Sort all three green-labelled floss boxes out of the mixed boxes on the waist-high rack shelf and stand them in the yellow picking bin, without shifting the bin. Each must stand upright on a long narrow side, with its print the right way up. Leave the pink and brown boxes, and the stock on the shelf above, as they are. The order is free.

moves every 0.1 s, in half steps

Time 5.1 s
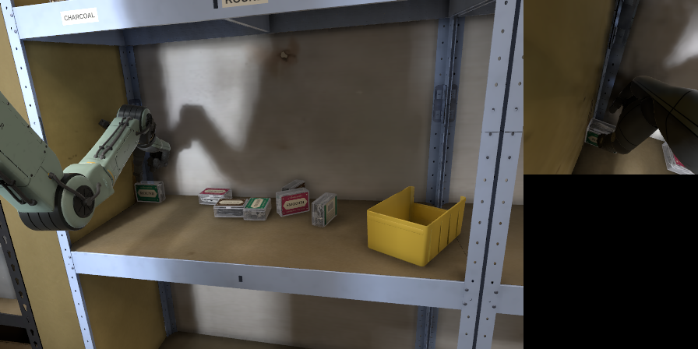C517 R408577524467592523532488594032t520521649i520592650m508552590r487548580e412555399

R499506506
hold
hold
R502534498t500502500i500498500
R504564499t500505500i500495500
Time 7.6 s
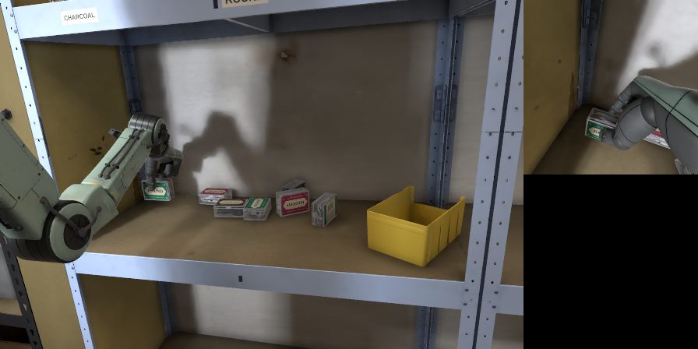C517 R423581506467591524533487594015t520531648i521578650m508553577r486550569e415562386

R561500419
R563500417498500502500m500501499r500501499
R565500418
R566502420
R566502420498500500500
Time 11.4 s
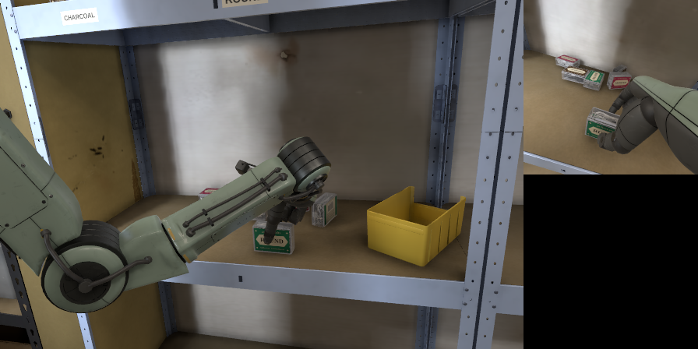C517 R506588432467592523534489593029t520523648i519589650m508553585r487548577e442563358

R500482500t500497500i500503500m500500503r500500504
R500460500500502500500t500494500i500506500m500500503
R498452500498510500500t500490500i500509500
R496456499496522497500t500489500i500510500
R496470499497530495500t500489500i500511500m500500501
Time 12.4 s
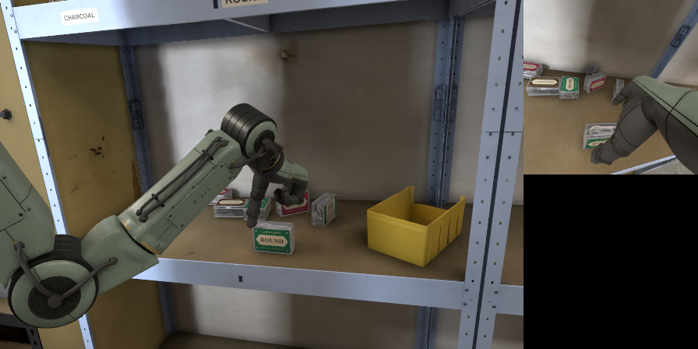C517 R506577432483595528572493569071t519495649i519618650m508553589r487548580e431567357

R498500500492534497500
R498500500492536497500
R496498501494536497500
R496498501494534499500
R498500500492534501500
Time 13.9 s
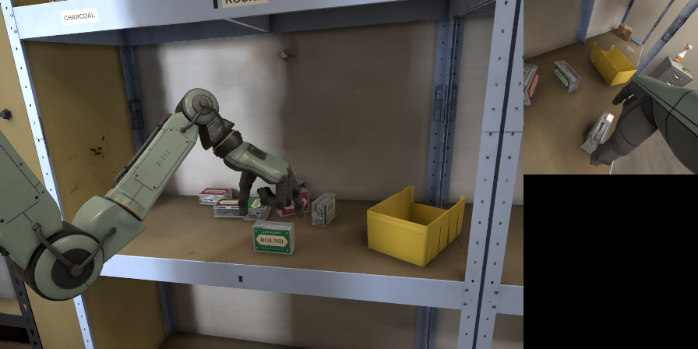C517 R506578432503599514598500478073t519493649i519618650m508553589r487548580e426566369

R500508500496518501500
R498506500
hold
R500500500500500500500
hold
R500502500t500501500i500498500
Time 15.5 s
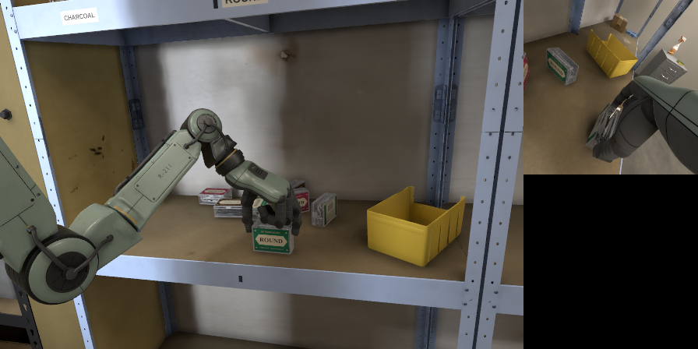C517 R506588432504599512596500472057t520503649i519606650m508553589r487548580e424567368

hold
Rt501513500i501487500m500500496r500500496
Rm500500496
Rm500500496r500500497
R500498500m500500496r500501497
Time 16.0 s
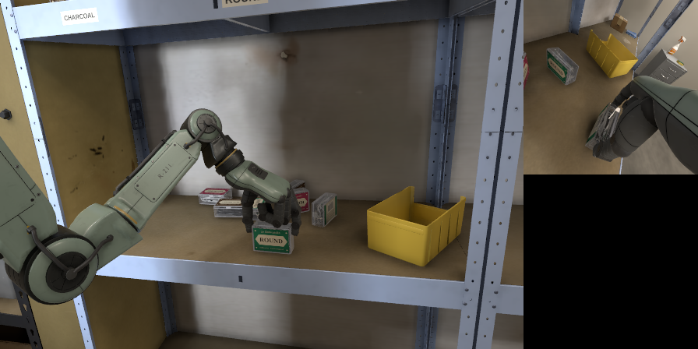C517 R506588432504599512596500472055t520504649i520605650m508552582r487548573e424567368

R502482500
R508458501500498500500t500514500m500500496r500501497
R532444503500486502500
R560438506500474502500m500501497r500501498
R580438508500468500500
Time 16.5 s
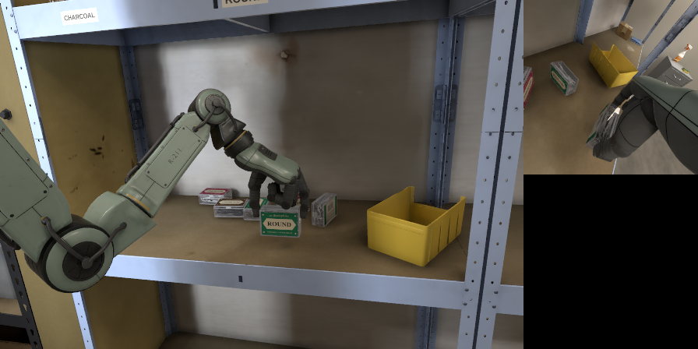C517 R513577433502599513598500482055t520504649i520605650m508552577r487550569e431564372

R590438509500464500500m500502499r500502498
R592444510500462500500
R592450510502462498500
R592460510502462498500
R592468510502462498500
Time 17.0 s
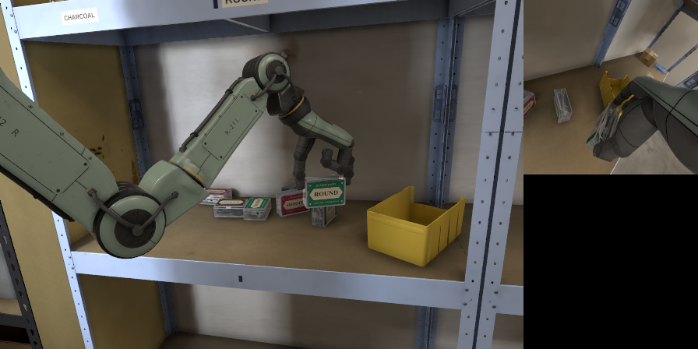C517 R538562435497599512598501518056t519504649i520605650m508554576r486552567e452554377

R592478510502462498500
R591488512502462498500
R587496511502464498500
R582502508500468498500
R576506509500470498500
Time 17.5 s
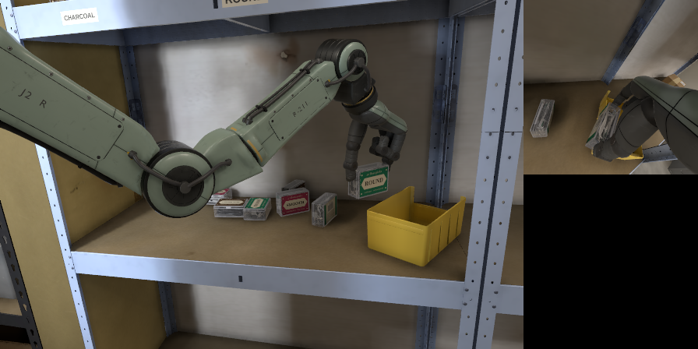C517 R562559438493599510586501551056t519504649i520605650m508554576r486552567e472538377

R567508510502472500500
R559510508502476498500
R548512506502480498500
R534514506502486498500
R516510503
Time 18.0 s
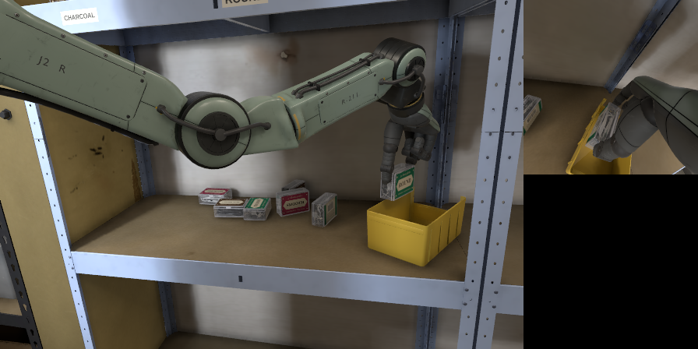C517 R577562439491599509573500568056t519504649i520605650m508554576r486552567e486522377

hold
R498502502500500500500t501513501
hold
hold
R500518500500498498500
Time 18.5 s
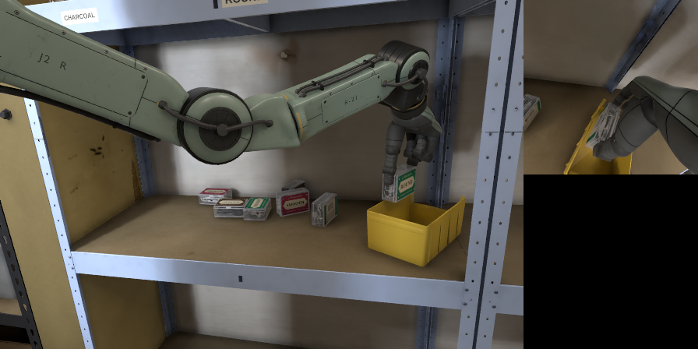C517 R577562440491599510573500569056t520504649i520605650m508554576r486552567e486521377

R500540500
R500564500500498500500
R500576500
R498572500
R498556500
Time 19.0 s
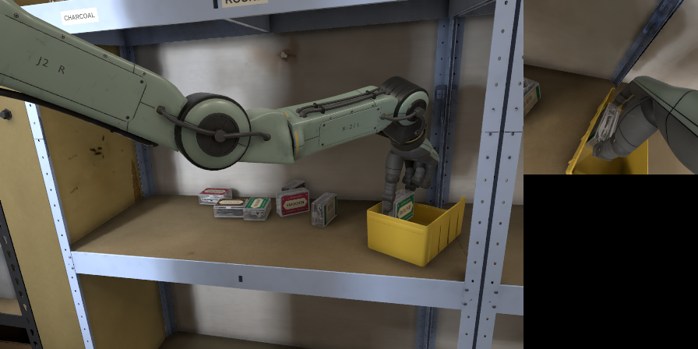C517 R577579440491599509572500570056t520504649i520605650m508554576r486552567e485523376

R500538500
R500528500
R500518500
R500510500
hold
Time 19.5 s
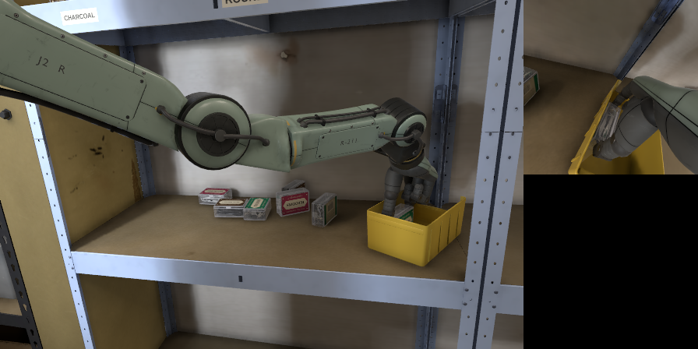C517 R578587440491599510572500570056t520504649i520605650m508554576r486552567e485523376

hold
R500502500t501510500i500490500
R500504500t500503500i500497500
Rt500499500i500501500
hold
Rt500499500i500501500
hold
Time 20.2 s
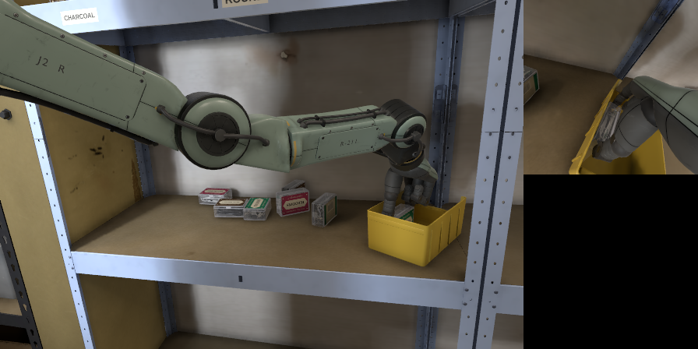C517 R578587439491599510572500570059t520502649i519607650m508554576r486552567e485523376

Rt500497500i500503500
Rt500493500i500509500m500499504r500499503
Rm500498508r500499506
Rt500497500m500498509r500499506
R500496500t500499500i500502500m500499508r500499507
R500476500t500498500i500503500m500500506r500499506
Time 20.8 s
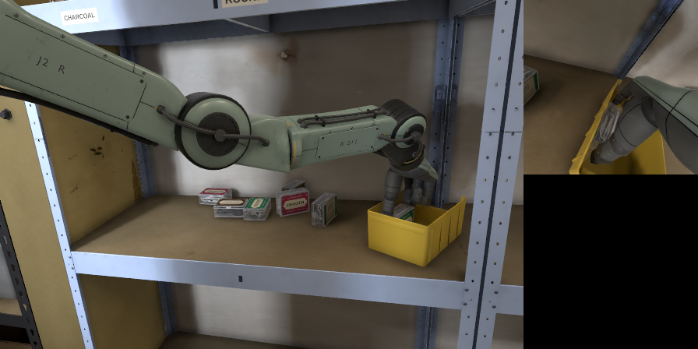C517 R578587439491599510572500570070t520495649i519616650m508552586r487550574e485523376

R498452500i500502500r500498505
R493428503t500499500
R485416507500496502500
R456432523501490504500r500500501
R426458540503484505500
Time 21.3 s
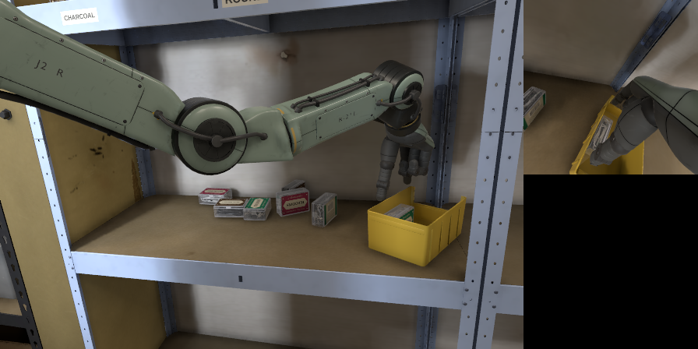C517 R573569442490599510569499572073t520494649i519618650m508552589r487548579e483526377

R408486549501482504500
R404502552501482504500
R404512552503480505500
R404514551503480505500
R404516551501480506500
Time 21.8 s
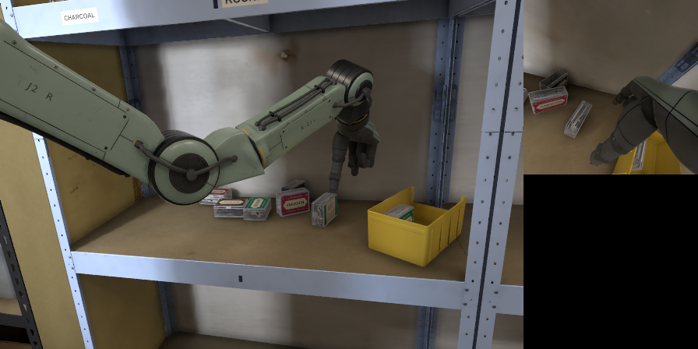C517 R550568454487599510557499582073t520494649i519618650m508552589r487548580e471538381

R404516552501480506500
R404514552503480507500
R404516551501480506500
R406514551501480504500
R406514551503480505500
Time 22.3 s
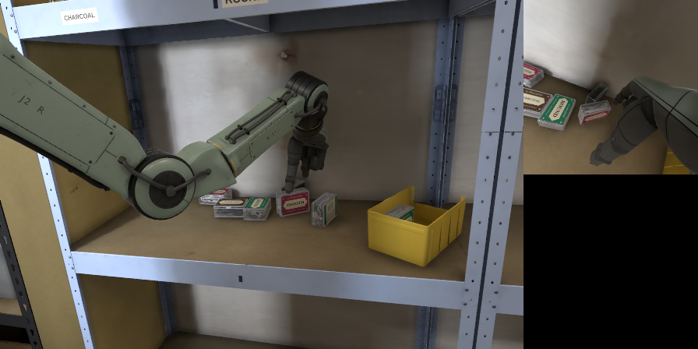C517 R521572470481598508539500592073t520494649i519618650m508552589r487548580e460545385

R406516549501482506500
R408514549501482506500
R415514546501482504500
R424516542501484504500
R442516531502488502500
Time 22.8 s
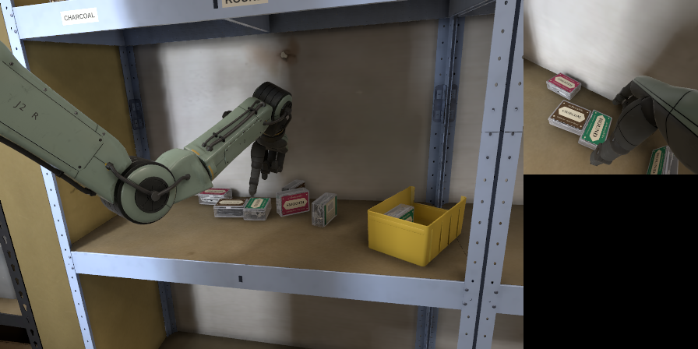C517 R497577482476597505523501597073t520494649i519618650m508552589r487548580e451548390

R462514520502492502500
R482508509
hold
hold
R500500500
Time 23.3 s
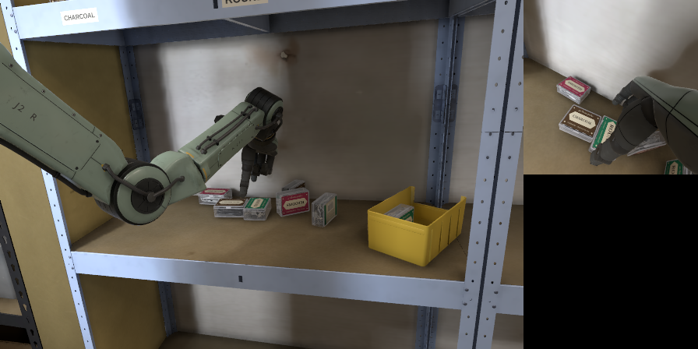C517 R491579485475597505520500598073t520494649i519618650m508552589r487548580e449549391

R500506500t500501500i500498500
R500538502t500504500i500495500
R500570502
R500574500t500504500i500496500
R500558500t500504500i500496500
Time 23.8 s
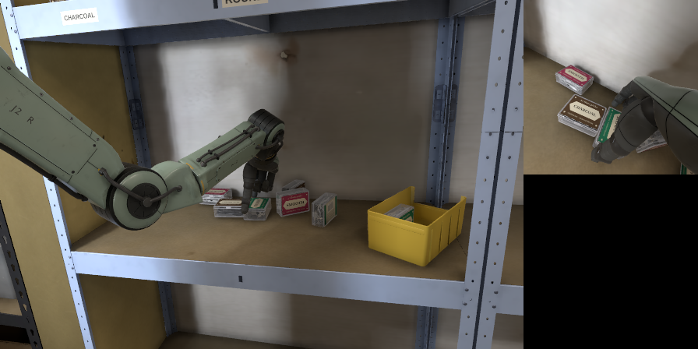C517 R491592485474596505520501598065t520499649i519612650m508552589r487548580e447550390

R500536500t500504500i500496500
R500518500t500503500i500496500
R500506500t500503500i500495500
Rt500503500i500495500
Rt500503500i500495500
R500500500i500497500r500500499
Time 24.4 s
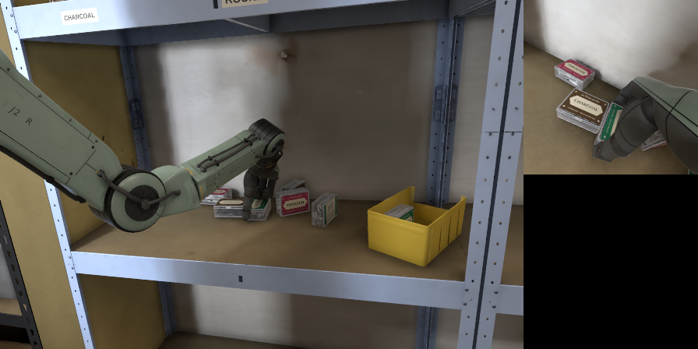C517 R491596486475597505520500598057t520503649i519606650m508552589r487548580e447551389

Rt500507500i501493500m500500497r500500497
Rt500512501i501488501m500500496r500500496
Rt500512501
Rt500515500i501486500m500500496r500500497
R500498500m500500496r500500497
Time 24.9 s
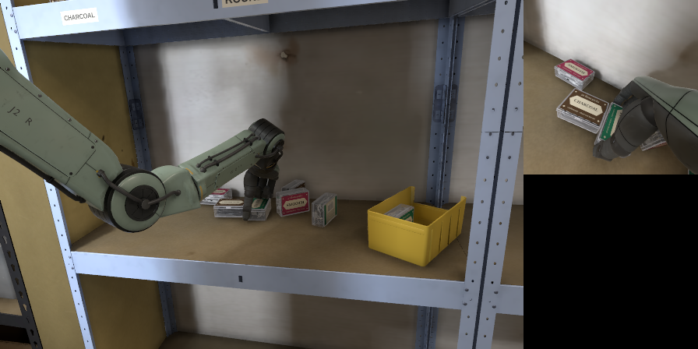C517 R492596486475597505520500598055t520504649i520605650m508552585r487548576e447551389

R500480500m500500496r500500497
R500458498t501514500m500500496r500501497
R499436496500502500500m500500496r500501497
R498428487500506500500
R492446462500514500500m500501497r500501497
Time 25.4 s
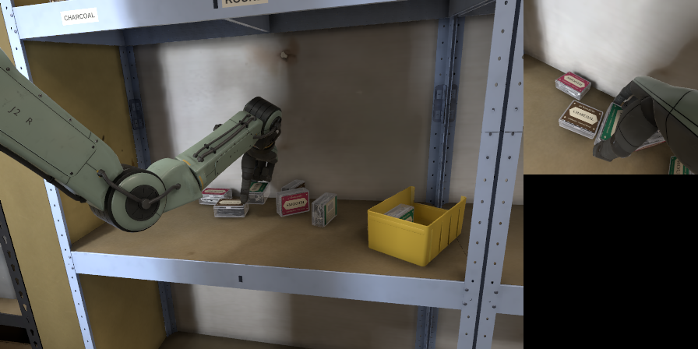C517 R491582483475597507524499597055t520504649i520605650m508552578r487550571e447551389

R489474435500524502500
R485500420500530502500
R484516414498532502500m500501499r500501498
R484524414498532500500
R486526416498532500500
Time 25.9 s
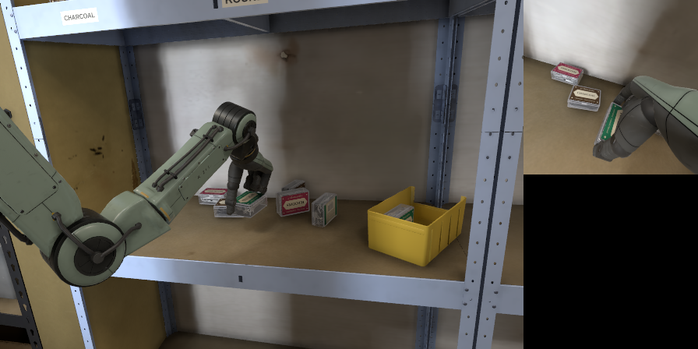C517 R488583464478597513548500588056t520504649i520605650m508554576r487551567e434563372

R486526416498532502500
R484526416500532502500
R486532427500528500500
R490536439498522500500
R493534460498514500500
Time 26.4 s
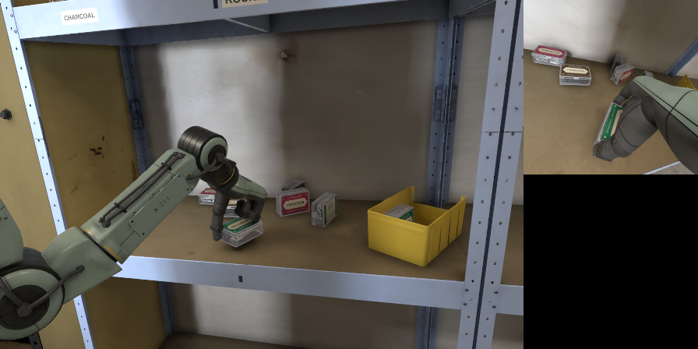C517 R484591443481596519570500571056t520504649i520605650m508554576r487551567e418570355

R496532477498508500500
R498524489
R498514498
R500506500
hold
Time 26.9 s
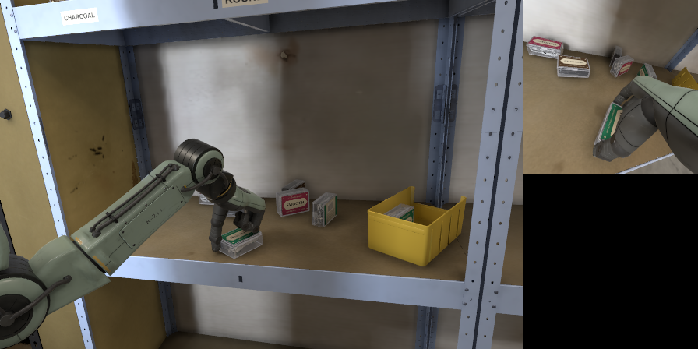C517 R484596440482597518572500569056t520504649i520605650m508554576r487551567e415571352

hold
Rt501511500i500489500
R500502500t500504500i500496500
Rt500499500i500501500
hold
Ri500501500
Rt500499500i500501500
Rt500498500i500503500
Rt500494500i500508500m500499503r500499503
Rt500494500i500508500m500499507r500499506
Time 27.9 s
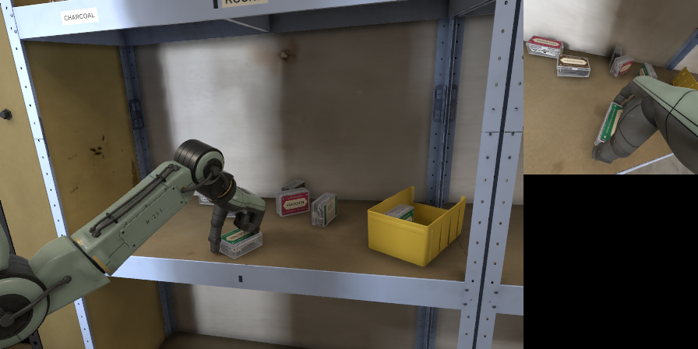C517 R484596440482597518572500569064t520499649i519610650m508554576r487551568e415571352

Rr500499508
R503498496505500505500t500499500i500502500m500500507r500499507
R508494491510500510500m500500507r500499506
R513494484516500515500t500501500m500499506r500499504
R518494481521500520500
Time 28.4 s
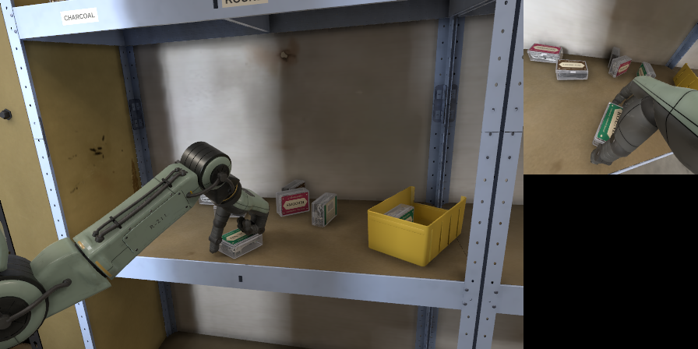C517 R484595439477595524572500569070t520495649i519616650m508553587r487549578e415571351

R520494479524500524500
R520496477524500524500r500500501
R518500477525500522500
R518504479525500522500
R515506482521502520500
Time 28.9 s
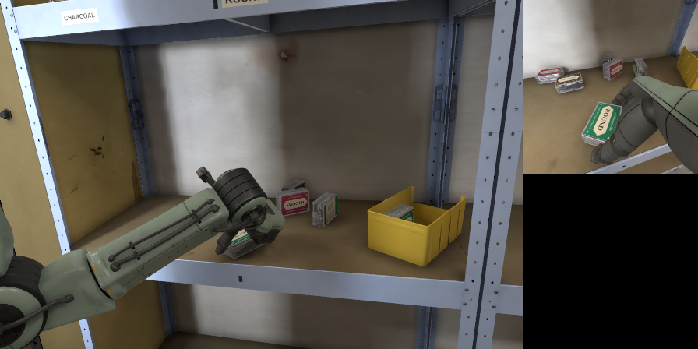C517 R489594434456578545572500569069t520496649i519616650m508552589r487549580e418571349

R512504488514502515500
R507502493509500508500
hold
hold
Rt500501500
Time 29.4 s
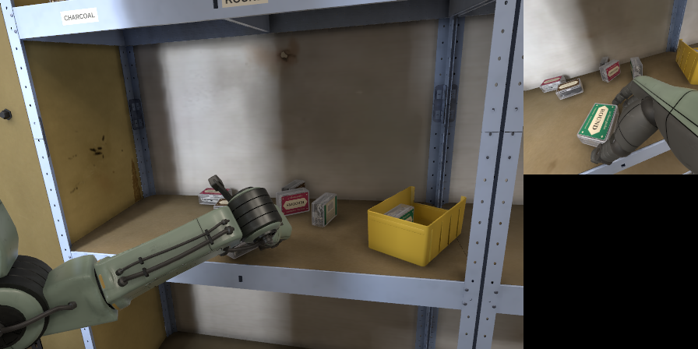C517 R491594432451571551572500569069t520496649i519616650m508552589r487549580e420571349

R500504498t500504500i500496500
R502504498t500505500i500495500
Rt500505500i500496500
Rt500505500i500496500
Rt499505500i500496500
Rt499505500i500496500
Rt500501500i500501500
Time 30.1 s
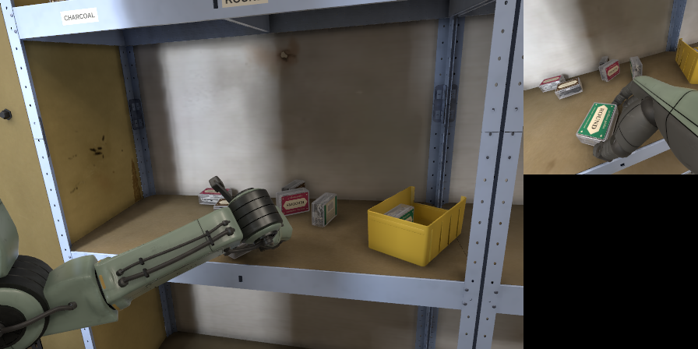C517 R491595432451571551573500569056t519505649i519609650m508552589r487549580e420571349

Rt500504500i500496500r500500499
Rt501509501i501490501m500500497r500500496
Rt501513500i501486500m500500496
Rr500500496
Rt501514500i501487500m500500496r500500497
R500496500m500500496r500500497
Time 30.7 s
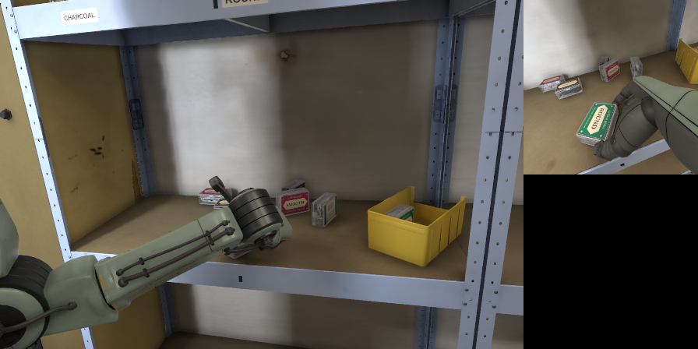C517 R491595432451571551573500569054t520506649i520607650m508552585r487549575e420571349

R502478500498498500500m500500496r500500497
R510458500496498497500m500500496r500501497
R535446500488500490500
R557440500481500481500m500500496r500501497
R571440500476500476500
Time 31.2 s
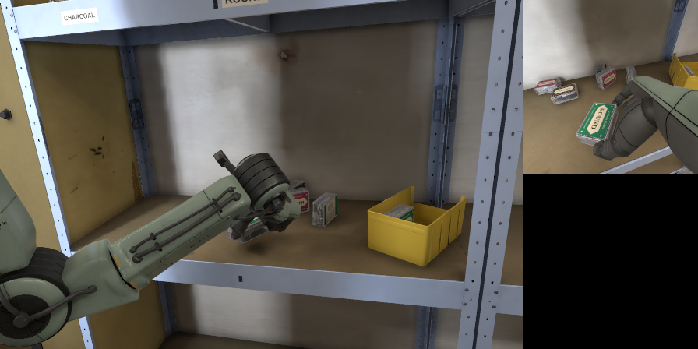C517 R496586432455577546572500569054t520506649i520607650m508552579r487550571e428569352

R575444501474500475500
R575446503474500475500m500502499r500501498
R575450501474500475500
R575452501472500473500
R575456501472500473500
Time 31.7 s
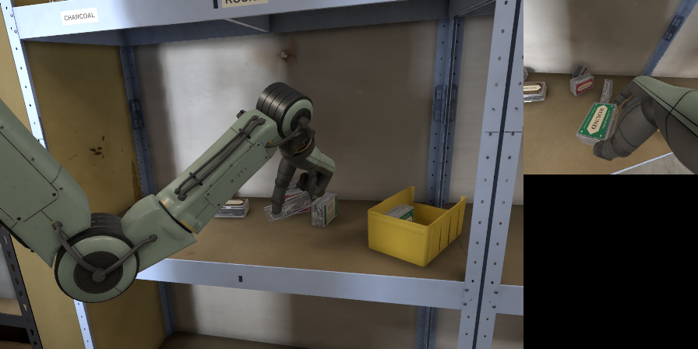C517 R518572431476594525572500569055t520506649i520607650m508554576r487551567e447561362

R575460501474500473500
R575464503474500473500
R573470502472500473500
R573472500472500473500
R575476501474500473500
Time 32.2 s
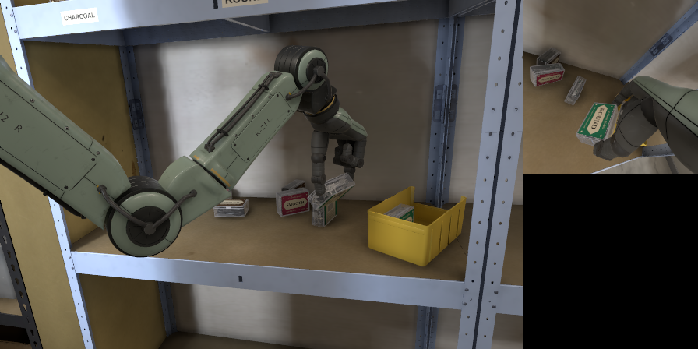C517 R542561430502600497572501569055t520506649i520607650m508554576r487551567e459551373

R575482501474500473500
R575488503472498473500
R575490503473498471500
R575494501474500471500
R573498500474500471500
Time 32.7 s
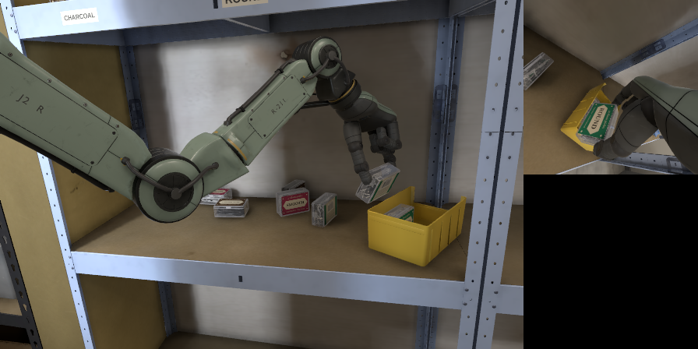C517 R564557429526593472572501569055t520506649i520607650m508554576r487551567e466542381

R575502501474500471500
R573508502474498473500
R569514502476498476500
R560518502480498476500
R544526502485498481500
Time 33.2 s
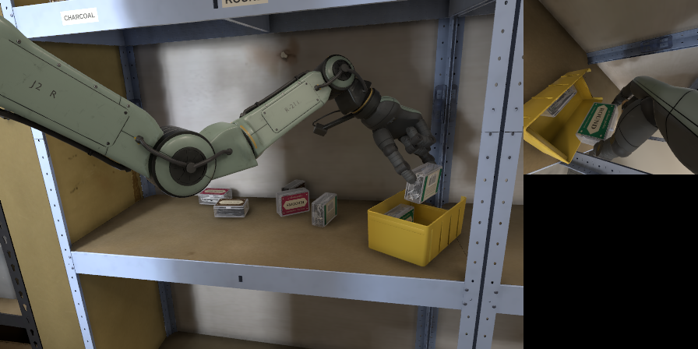C517 R584559428545576452572501569055t520506649i520607650m508554576r487551567e470535386

R526528500490498488500
R510522500
R502510498
R500502498500500498500
hold
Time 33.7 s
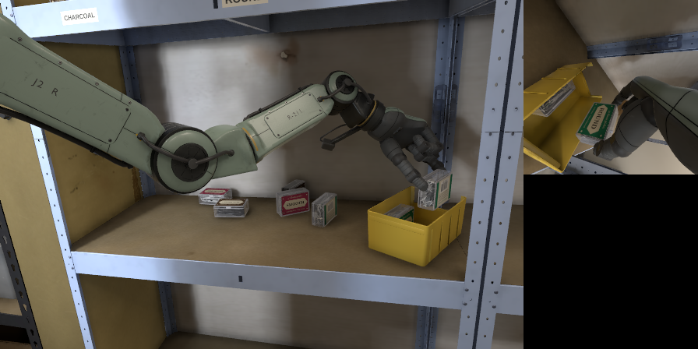C517 R588562428549571449572500570055t520506649i520607650m508554576r487551567e470535387

hold
R500520500
R500542500498500498500
R500564500
R500576500
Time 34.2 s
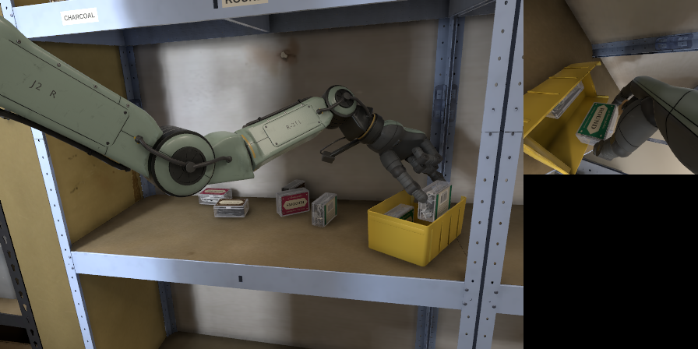C517 R589568428550570449572500569055t520506649i520607650m508554576r487551567e469536386

R500570500
R498556500
R498540500
R498528500
R500516500
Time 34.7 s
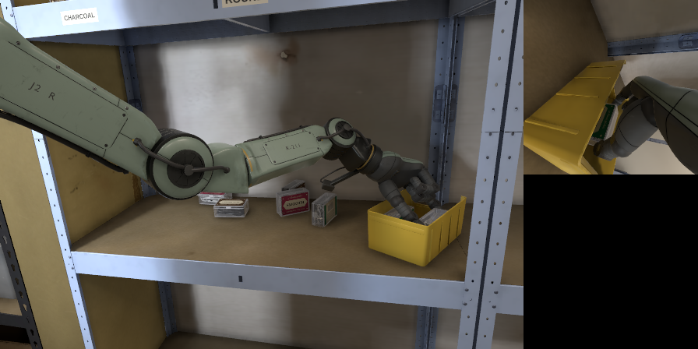C517 R588585427550570448572500569055t520506649i520607650m508554576r487551567e469537386

R500510500
R500504500
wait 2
R500500500t500510500i500490500r500501500
R500502500t500503500i500497500r500501500
Rt500499500i500501500r500499500
Rr500499500
Rt500499500i500501500
hold
Rt500497500i500503500
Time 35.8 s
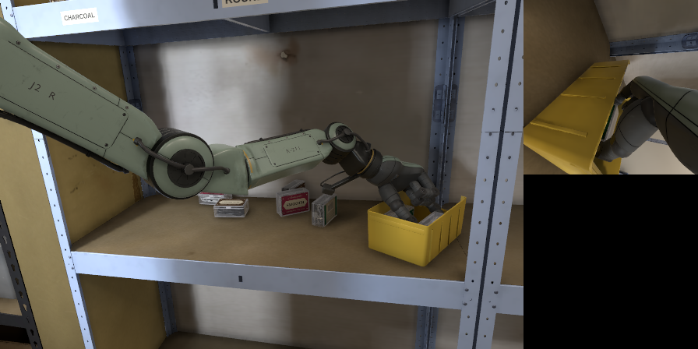C517 R588587428550570449572500569059t520504649i519609650m508554576r487551567e469537386

Rt500493500i500506500m500499504r500499504
Rt500492500i500507500m500500507r500499506
Rt500495500i500504500m500500507r500497508
Rm500500507r500499507
R500496500t500499500i500501500m500499506r500500506
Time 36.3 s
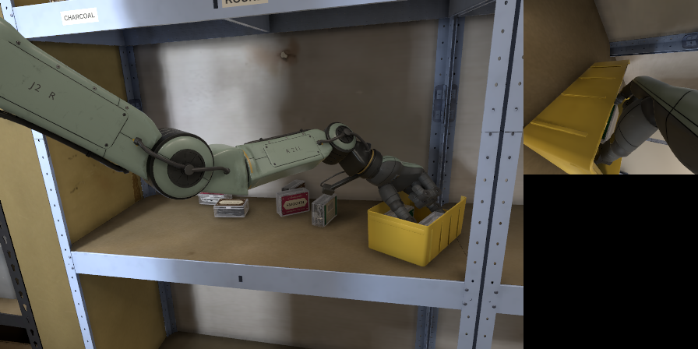C517 R588587428550570449572500569070t519496649i519616650m508553585r487548577e469537386

R500476500t500498500i500502500m500499505
R497454504r500500502
R483436513503498505500
R467428525507496507500
R446442543512494512500
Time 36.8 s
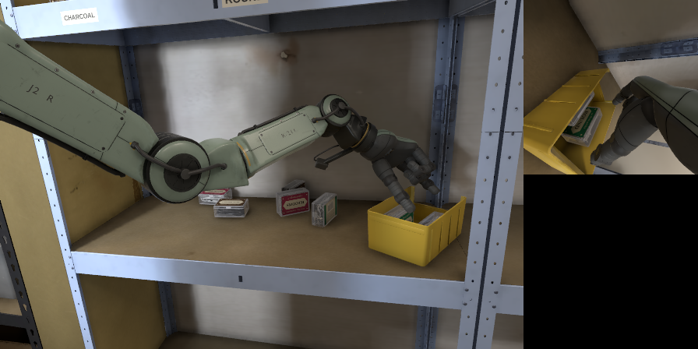C517 R584572432549573453570499571072t519494649i519618650m508553589r487548579e467538386

R427464559515490517500
R418478565517490521500
R417488567517490521500
R417496567517490521500
R417502567516490523500
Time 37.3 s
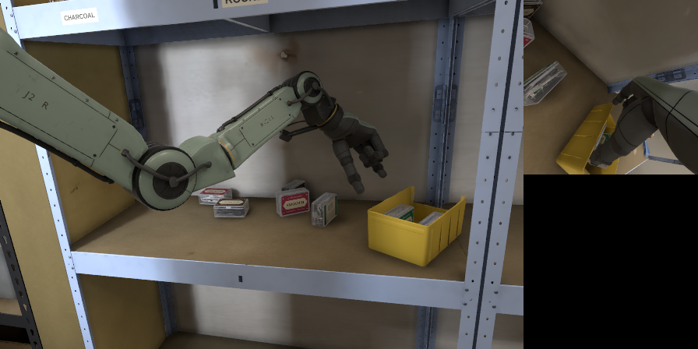C517 R561568450538588470563500578072t519494649i519618650m508553589r487548579e461542389

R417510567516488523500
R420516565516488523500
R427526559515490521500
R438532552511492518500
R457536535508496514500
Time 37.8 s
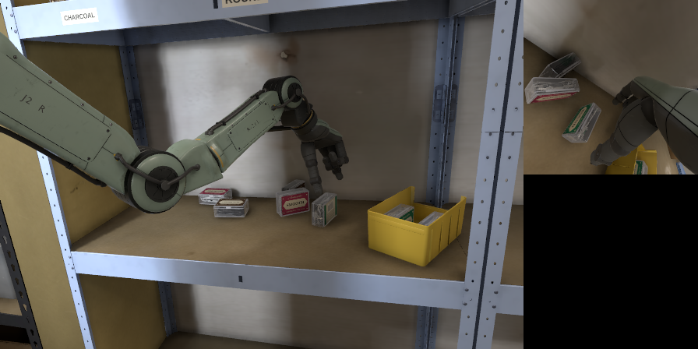C517 R542574466525596484556500583072t519494649i519618650m508553589r487548580e456544391

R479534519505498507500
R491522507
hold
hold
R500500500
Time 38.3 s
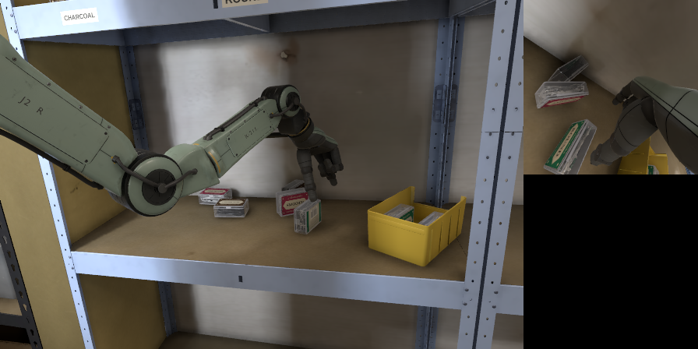C517 R539579468522597486555500584072t519494649i519618650m508553589r487548580e454545391

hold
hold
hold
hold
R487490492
